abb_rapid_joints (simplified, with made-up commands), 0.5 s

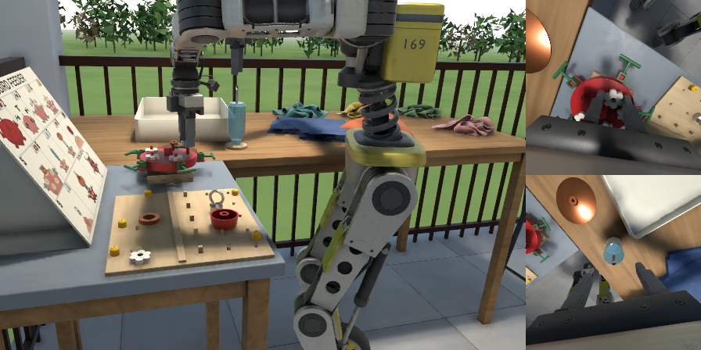R joints 129 61 -124 121 -74 82 -127, 368 -258 1047, 0 0 -100, 0 -100 0, 76. L joints 89 18 -106 89 -91 73 -71, 446 39 893, 0 0 -100, -61 80 0, 32. Torso joints 445. Base. Camera 157 1058 1163, 9 -94 -32, -99 -10 3
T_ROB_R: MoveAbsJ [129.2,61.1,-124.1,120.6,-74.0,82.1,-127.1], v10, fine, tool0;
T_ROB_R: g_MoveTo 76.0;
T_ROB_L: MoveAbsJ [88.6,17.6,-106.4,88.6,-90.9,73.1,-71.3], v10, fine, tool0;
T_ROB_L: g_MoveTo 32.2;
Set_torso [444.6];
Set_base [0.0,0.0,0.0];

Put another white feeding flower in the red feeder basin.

T_ROB_L: MoveAbsJ [85.9,16.8,-107.7,86.9,-93.0,71.0,-71.6], v50, fine, tool0;
T_ROB_L: g_MoveTo 0.0;
Set_base [-0.1,0.0,0.0];
